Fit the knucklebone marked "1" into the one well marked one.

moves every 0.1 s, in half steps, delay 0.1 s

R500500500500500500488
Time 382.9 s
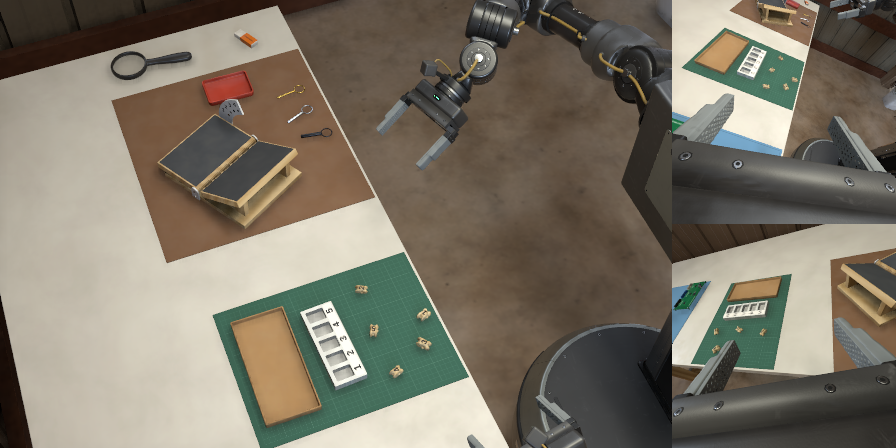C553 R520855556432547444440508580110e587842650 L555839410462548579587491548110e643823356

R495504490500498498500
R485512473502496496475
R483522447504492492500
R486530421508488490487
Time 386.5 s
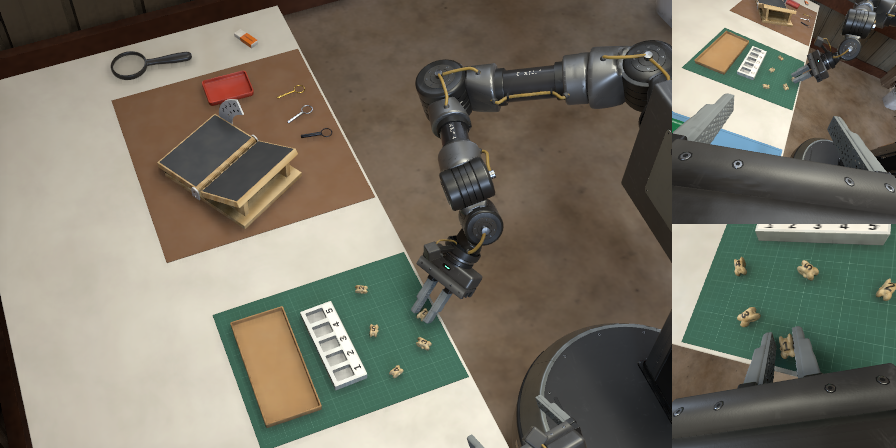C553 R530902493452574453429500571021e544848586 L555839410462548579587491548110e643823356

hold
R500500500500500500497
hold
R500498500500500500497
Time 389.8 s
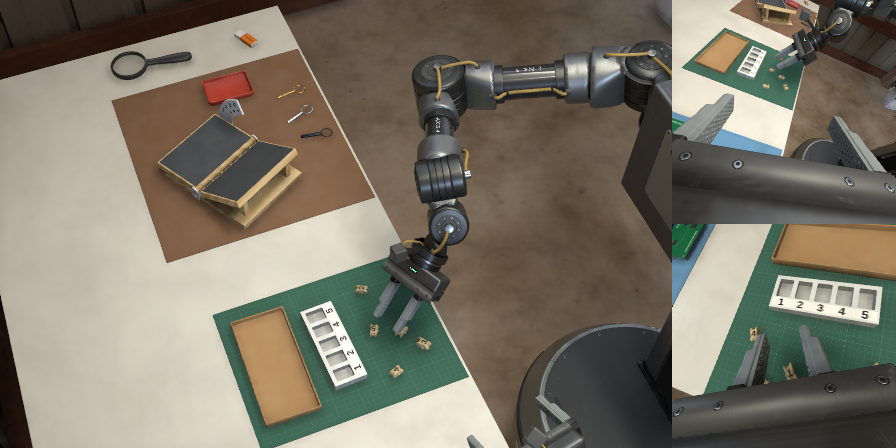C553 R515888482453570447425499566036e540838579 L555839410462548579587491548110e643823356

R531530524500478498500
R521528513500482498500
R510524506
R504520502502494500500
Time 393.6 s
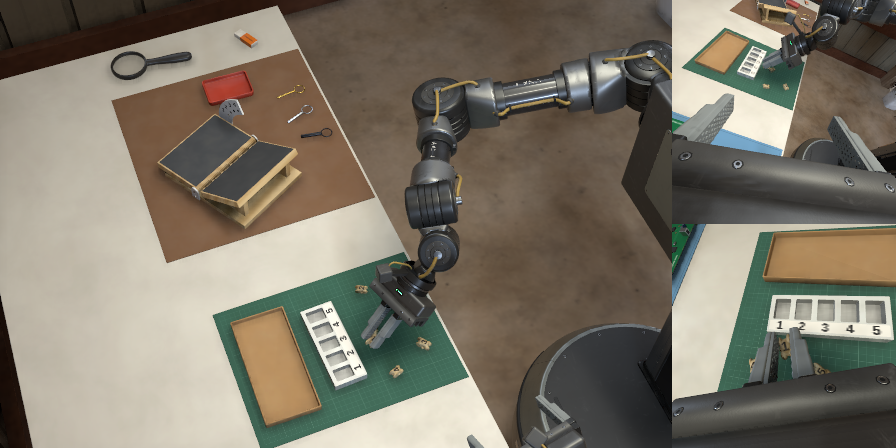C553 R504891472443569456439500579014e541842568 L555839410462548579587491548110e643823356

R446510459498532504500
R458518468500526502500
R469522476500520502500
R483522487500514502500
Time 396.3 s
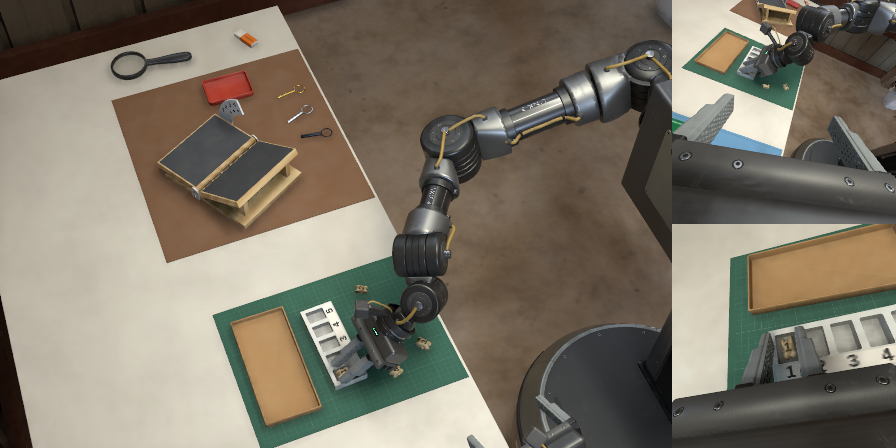C553 R492900462432567470460500592025e544846548 L555839410462548579587491548110e643823356

R500480500
R504462502500500502512
R510446504
R520434509500500504510
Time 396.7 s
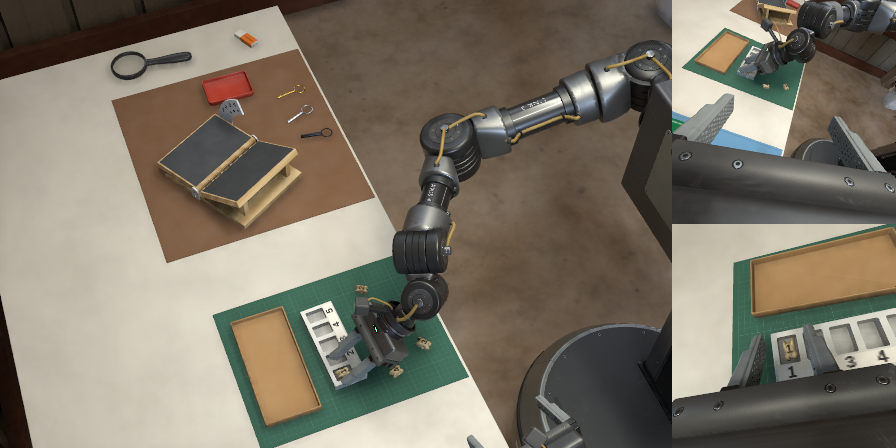C553 R492896462431566470460500592050e544844548 L555839410462548579587491548110e643823356

R529428513498502504500
R535430516498502504500e494474502
R537438516e494468496
R533452516500500502500e496462494
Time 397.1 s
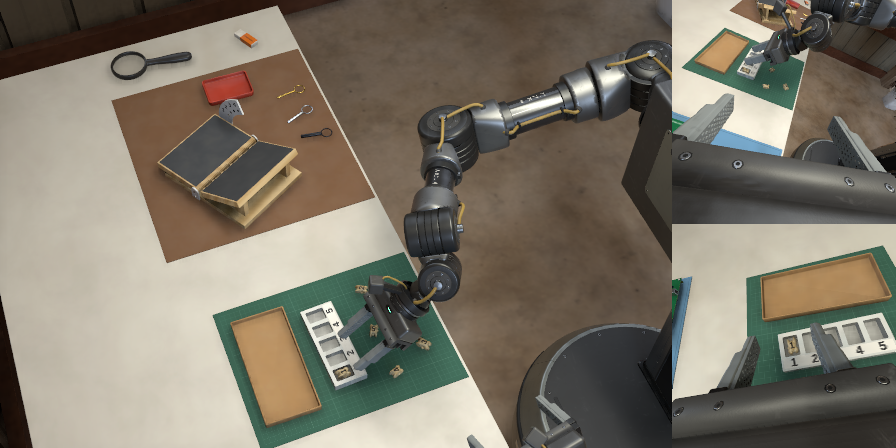C553 R497882465429564469461501592060e542840549 L555839410462548579587491548110e643823356

R525468511e496470496
R514482509e498474496
R506492504e500488496
R502500502502500500500e500496496
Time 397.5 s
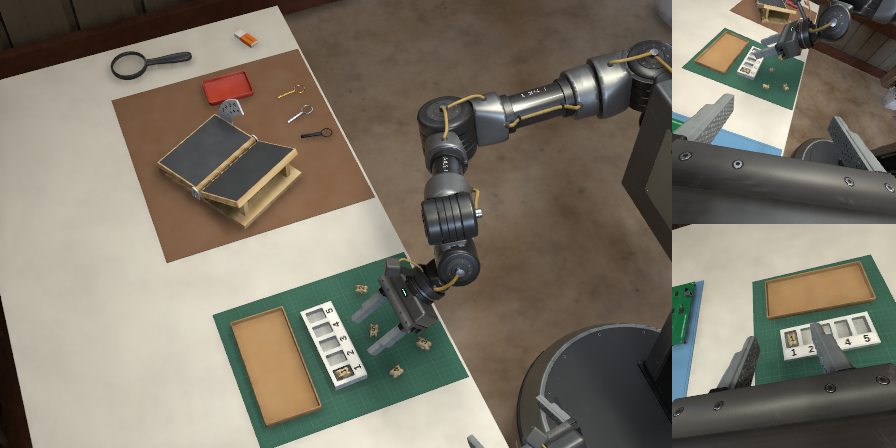C553 R503875467429563469461500592060e541834549 L555839410462548579587491548110e643823356

hold
hold
hold
hold
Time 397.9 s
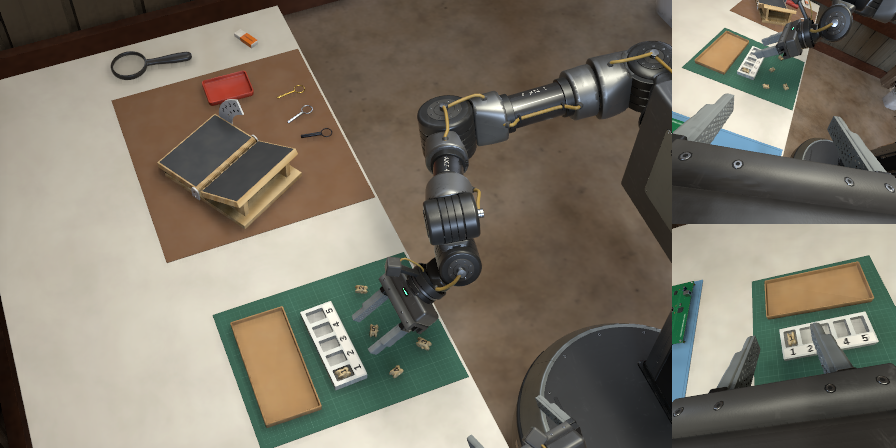C553 R503875467429563470460500592060e541833548 L555839410462548579587491548110e643823356

hold
hold
hold
hold
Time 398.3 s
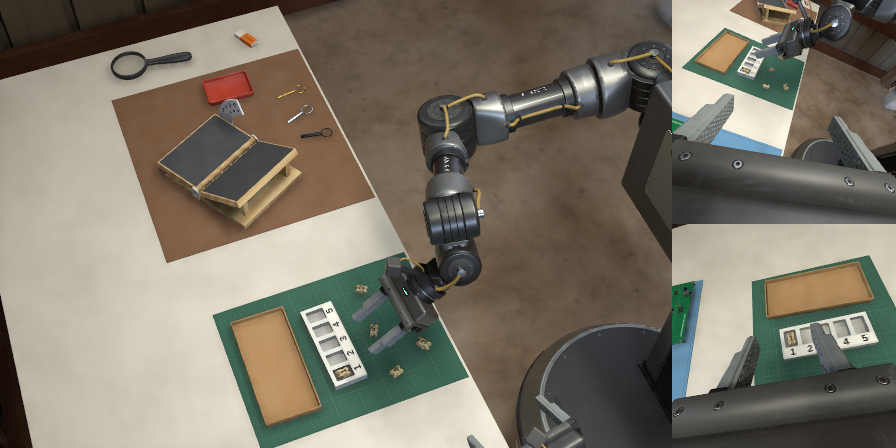C553 R503875467429563470461500592060e541833548 L555839410462548579587491548110e643823356

hold
hold
hold
hold
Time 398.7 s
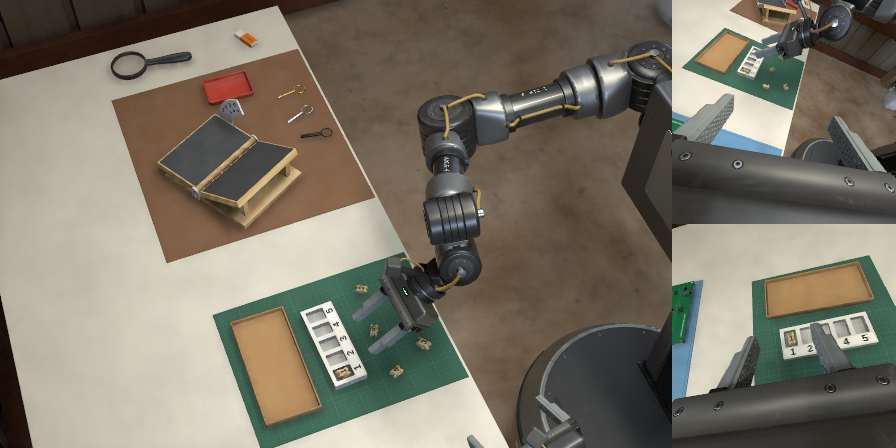C553 R503875467429563470461500592060e541833548 L555839410462548579587491548110e643823356

done
